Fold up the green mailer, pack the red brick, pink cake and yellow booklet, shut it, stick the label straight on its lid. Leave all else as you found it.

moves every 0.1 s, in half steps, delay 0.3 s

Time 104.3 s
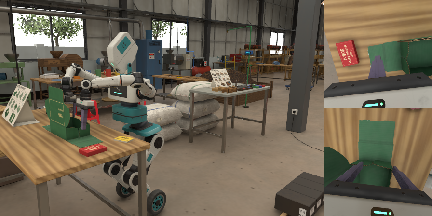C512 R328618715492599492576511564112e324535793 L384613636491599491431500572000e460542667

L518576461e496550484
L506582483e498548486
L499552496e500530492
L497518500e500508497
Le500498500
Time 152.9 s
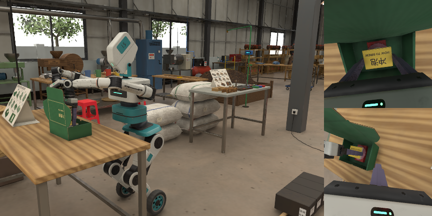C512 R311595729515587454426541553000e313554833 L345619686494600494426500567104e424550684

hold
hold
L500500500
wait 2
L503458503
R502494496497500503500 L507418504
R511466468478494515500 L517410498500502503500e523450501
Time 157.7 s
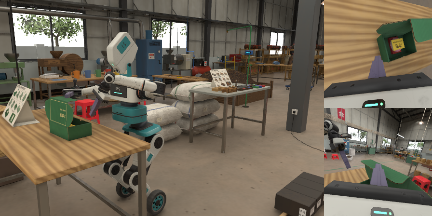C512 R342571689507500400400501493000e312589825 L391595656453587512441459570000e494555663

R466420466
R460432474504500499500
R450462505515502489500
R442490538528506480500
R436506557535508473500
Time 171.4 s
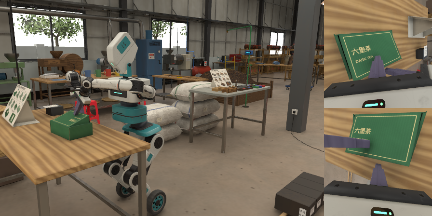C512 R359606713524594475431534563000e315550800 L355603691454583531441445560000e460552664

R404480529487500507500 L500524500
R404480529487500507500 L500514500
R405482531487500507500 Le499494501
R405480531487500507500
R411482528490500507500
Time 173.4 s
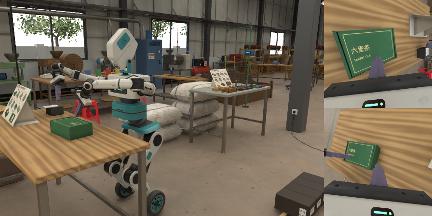C512 R312587731515587454426541553000e313549833 L356605692455583531441446560000e461547663

R500462500e500460500 L500460500e499460501
R500464500e500462500 L500466500e499464499
R500462500e500460500 L500462500e499462499
R500458500e500458500 L500458500e500458500
R500458500e500458500 L500458500e499458501
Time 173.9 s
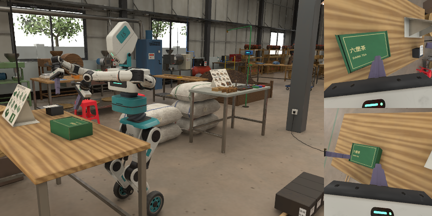C512 R312575731515587454426541553000e313537833 L356593692455583531441445560000e461535663

R500462500e500460500 L500460500e499460501
R500464500e500464500 L500464500e500464500
R500464500e500466500 L500466500e499466499
R500470500e499464501 L500472500e499466499
R500484500e500474503 L500482500e499474499
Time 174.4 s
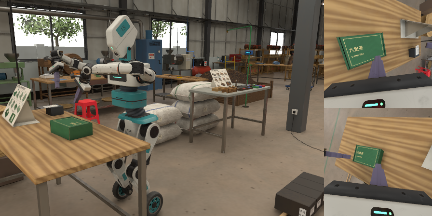C512 R312564731515587454426541553000e313526833 L356582692455583531441445560000e461523663

hold
hold
hold
hold
hold
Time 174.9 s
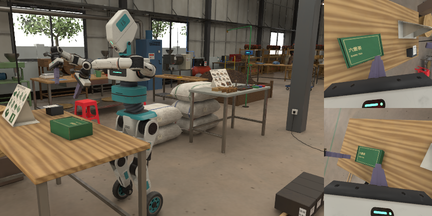C512 R312557731515587454426541553000e312519833 L356575692455583531441445560000e461516663

E495501
E473505
E442511
E415517
E405519
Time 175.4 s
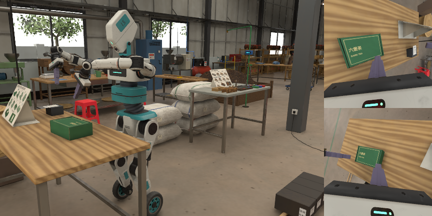C512 R312557731515587454426541553000e312519833 L356575692455583531441445560000e461516663

E417517
E446511
hold
hold
hold
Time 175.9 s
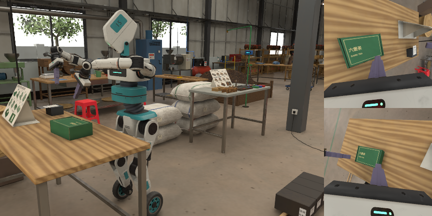C512 R312557731515587454426541553000e312519833 L356574692455583531441445560000e461516663

hold
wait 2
R473528529518516516540 L497524472497500495500
R446556560533530532540 L494550443495500490500
R436564571540536539540 L491560434496500488500
R435562573540536539540 L490558435496500488500
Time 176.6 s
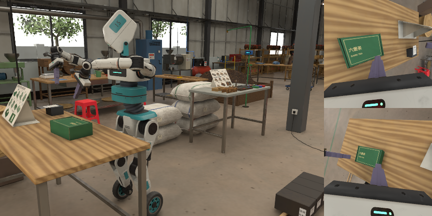C512 R312557731515587454426541553000e312519833 L356574692455583531441445560000e461516663

R437558574539536541539e499488478 L493558434494498487500
R439556576541536541500e498488470 L493554439493498489500
R441554575542536539500 L496532463
R444554574540534539500
R445552576540534539500 L501500498
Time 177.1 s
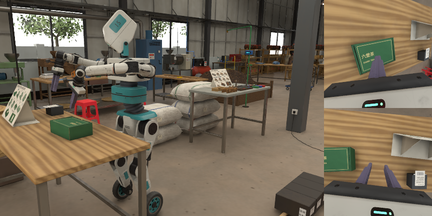C512 R296573749473596489442493581054e313517831 L354590675464589528435455562000e452523664

R445550576540536539500
R447548575540536539500
R450548574542536539500
R452548575542536539500
R452548573540534539500
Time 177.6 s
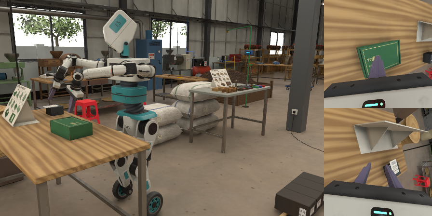C512 R281586768446578532478450584053e311519818 L353594670466590526434457562000e450525664

R456548570539532536500 L500500500501500498500
R461552567533530532500
R465564560519518519500 L499500502500500500500
R468568552506504506500
R480544533
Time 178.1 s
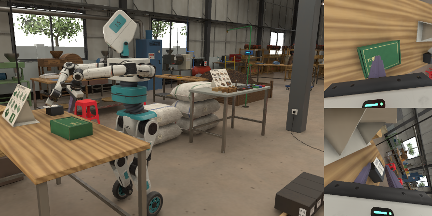C512 R267599789444535575528423557053e313536798 L353594670466590526434458562000e450525664

hold
hold
hold
R489504520
R477506537
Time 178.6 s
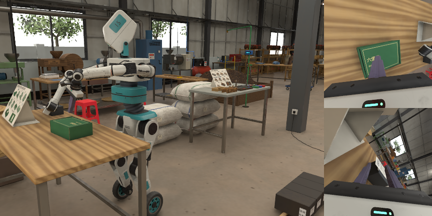C512 R259613802449517584544421543053e315549794 L353594670467591526434458562000e450525664

R473506544
R475506542
R478504539
R480500535
R478498533e494502530
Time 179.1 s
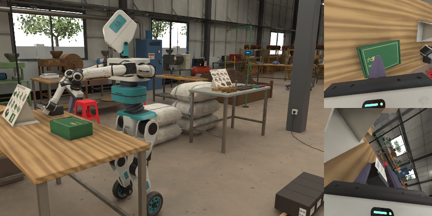C512 R256614807449518584544421543053e314549798 L353594670467591526434458562000e450525664

R481498532500500500460e496504532
R489498521500500500460e496500518
R496498507500500500460
hold
R501498498500500500460
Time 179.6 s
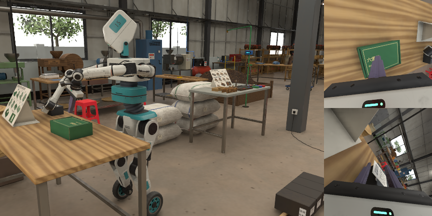C512 R250614818449518584544421543053e312549806 L353594670467591526434458562000e450525664

R505500504500500500473 L500500500
hold
hold
hold
hold
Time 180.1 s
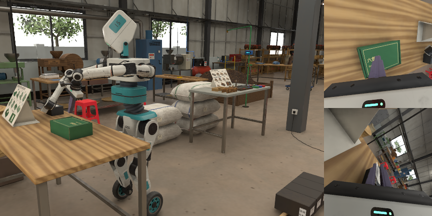C512 R248613818449518584544422544014e312548806 L353594670467591526434458562000e450525664

hold
hold
hold
R500490500498500499500
R501474503494500498500
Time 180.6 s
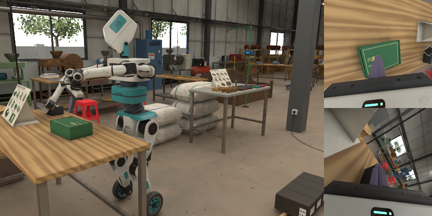C512 R249613819449518584544421543000e312548807 L353594670466591526434458562000e450525664

R505458504492500497500
R505452504489500494500
R506448506486502491500
R506446508484502490500
R508444509484500490500
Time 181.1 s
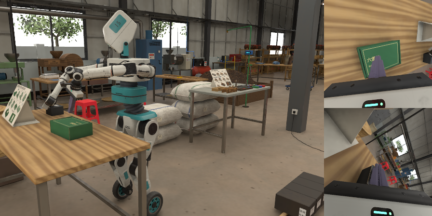C512 R250606819449522583542422546000e310542811 L353594670467591526434458562000e450525664

R508448507486500491500
R505470504491502495500
R499490502
hold
hold
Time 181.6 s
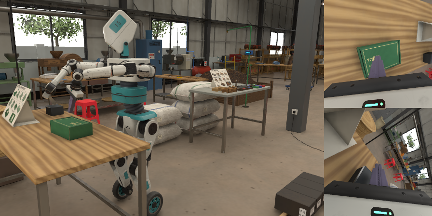C512 R252592821452538579535426557000e310529827 L353594670467591526434458562000e450525664

R508500494497502497500
R517498487492506493500
R530494472484514490500
R545490460475520487500
R560488448465530484500
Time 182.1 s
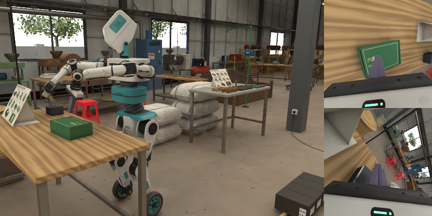C512 R253591820454541579535427558000e310528828 L353594670467591526434458562000e450525664

R571488439460540482500
R574490430456546485500e501476484
R575490428457552490500e503466484
R573490425460556495500e504472493
R573492425463560498500e503486503
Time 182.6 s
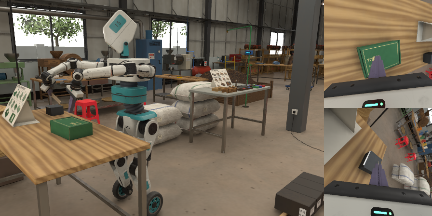C512 R268589807482568571543441568000e311525826 L353594670467591526434458562000e450525664

R572492423468564502500
R570494422473566506500
R570496422478568508500
R568498422485570508500
R567498419491572503500
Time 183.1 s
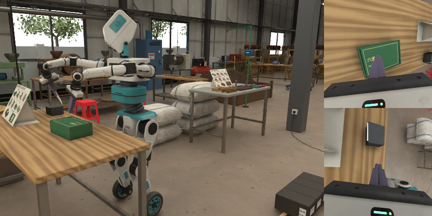C512 R288586786515589543577463551000e311519825 L353594670467591526434458562000e450525664

R566500417496572501500e500492481
R566502417499572496500
R564500416501572490500
R563502413501572484500
R561504413501570477500
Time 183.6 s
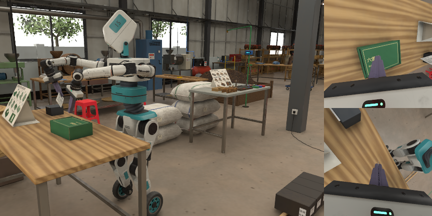C512 R307585764531593518595470495000e311519823 L353594670467591526434458562000e450525664

R560506410498568470500
R558508410494566466500
R556508409487564462500
R556508409480562458500
R555510406475558456500
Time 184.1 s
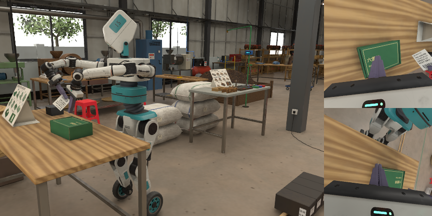C512 R325586740553584491564453439000e311522817 L353594670467591526434458562000e450525664

R553512406468554458500
R553512406461550458500
R549512409458544461500
R539512420462536468500
R530512436468528477500
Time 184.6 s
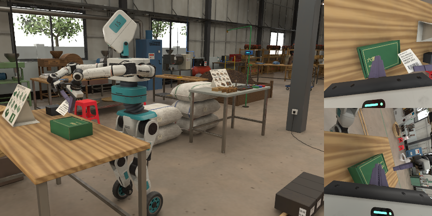C512 R341588714564552444502425433000e310535824 L353594670467591526434458562000e450525664

R519510456475518485500
R513508475484510492500
R506504489492506497500
R501502496
hold
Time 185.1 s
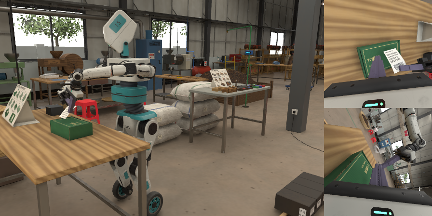C512 R349590696555517418467414461000e313557824 L353594670467591526434458562000e450525664

hold
hold
R494518498
R489536496
R492538497
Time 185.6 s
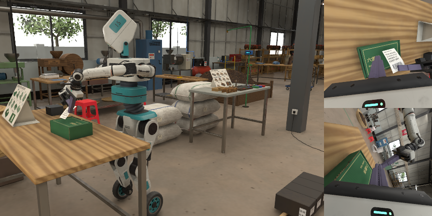C512 R350590695554515417466413463000e314560824 L353594670467591526434458562000e450525664

R500534500 L495502503
R508534507 L475514519
R513536513 L450528536
R510534514 L439534545
R509530511 L439532545e439510532
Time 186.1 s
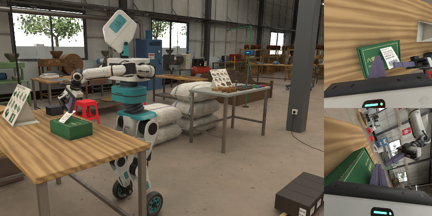C512 R349599695554515417466413463000e316564822 L352594671466591526434458562000e449525665

R508524507 L440532545e440514535
R505518504 L444532540
R501510503 L466542527
L487546506
L501542498
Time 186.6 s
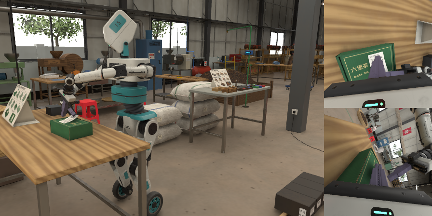C512 R352607698554515417466413463000e318569824 L336603683467591526434458562000e433530672

L501534498
L500520500
hold
hold
R499498502500500500514
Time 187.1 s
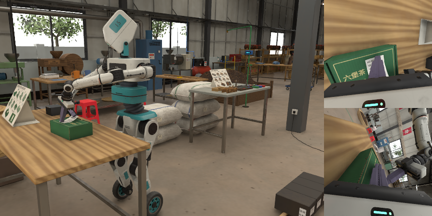C512 R352608698554515417466413463000e319570824 L333613685466590526434458562000e428536676

R499494502
hold
R501498503
hold
R504498508
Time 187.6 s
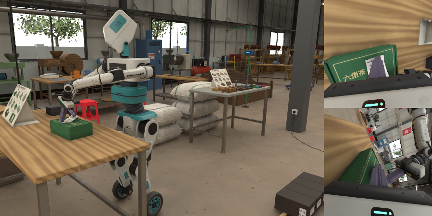C512 R351607698554514417466413463000e319569824 L333613685466590526434457562000e429536676

R517496525
R526496542
R516482558e497474558
R494464568500500500540 L500508500
R475454574500500500540 L500490500
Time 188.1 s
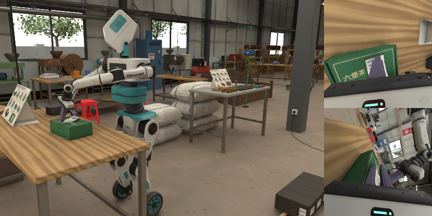C512 R354607702554515417466413463014e319569826 L333613685466590526434457562000e429536676

R461452578499498497525 L503474505
R449454576 L516480520
R439460575 L531502534
R436462571500500500500 L524522523
R432464570 L506526508
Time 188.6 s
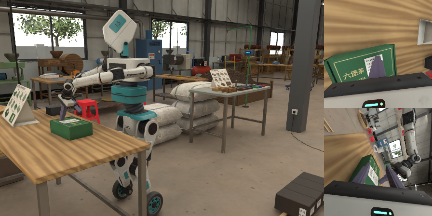C512 R349596722553515417466413463060e318558845 L333610686466591526434458562000e429535675

R430466571 L499518502
R435468567 L499506502
R461482540 L499490502
R486494510 L503474505
L517482518e516476491
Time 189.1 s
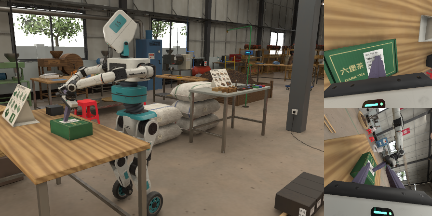C512 R331586742553515416466413463060e322545859 L337613690466590526434458562000e433534672

R503500499 L532504532e522482486
L523522525e513498492
R500502500 L508526509
L500518500
L500506500
